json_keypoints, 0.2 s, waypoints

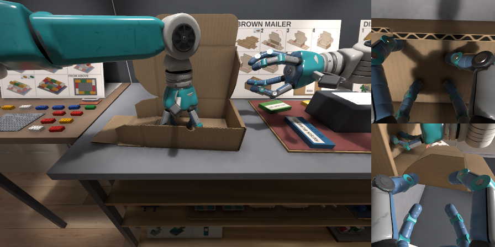R 507 -171 144, 20 96 -18, 71 -1 71, 55, tips 0 -34 123, 36 0 123, 0 34 123, -33 0 123. L 458 12 13, 0 -1 -100, -68 73 -1, 48, tips 0 30 121, 56 0 122, 0 -31 121, -30 0 120. Base. Head 0 36. Camera 162 0 241, 81 0 -58, 0 -100 0
{"right": {"points": [483.0, -286.6, 165.7, 480.5, -170.6, 117.6, 533.4, -171.6, 170.3], "thumb": [0.0, -33.9, 122.8], "index": [35.8, 0.0, 122.8], "middle": [0.0, 34.1, 122.9], "ring": [-33.5, 0.0, 122.8]}, "left": {"points": [458.6, 14.0, 132.8, 435.1, 37.4, 12.5, 481.5, -12.8, 13.1], "thumb": [0.0, 30.4, 120.5], "index": [55.8, 0.0, 121.7], "middle": [0.0, -31.4, 121.0], "ring": [-30.5, 0.0, 120.4]}, "base": [0.0, 0.0, 0.000], "head": [0.001, 0.620]}

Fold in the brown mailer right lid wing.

{"right": {"points": [485.1, -285.8, 164.6, 482.5, -169.8, 116.6, 535.3, -170.8, 168.9], "thumb": [0.0, -34.5, 122.2], "index": [34.8, 0.0, 122.6], "middle": [0.0, 34.5, 122.9], "ring": [-33.8, 0.0, 122.8]}, "left": {"points": [460.5, 18.2, 117.7, 431.3, 49.2, -2.2, 489.5, -12.5, -2.3], "thumb": [0.0, 38.9, 122.9], "index": [47.9, 0.0, 122.7], "middle": [0.0, -39.1, 123.4], "ring": [-38.8, 0.0, 122.8]}, "base": [0.2, 0.0, 0.000], "head": [0.002, 0.619]}
